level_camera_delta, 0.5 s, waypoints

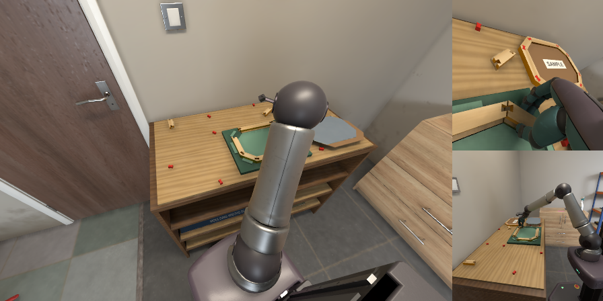R 272 548 706, 1 100 2, 47 -2 88, 19, tips 15 29 124, 24 63 125, 7 63 125, -10 43 56, -22 42 50. Base. Camera 603, 0 73 68, 100 0 0

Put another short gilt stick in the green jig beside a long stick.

R500504500500500500485t502520493i498489497m499491496r500499501l500500500 B500500500
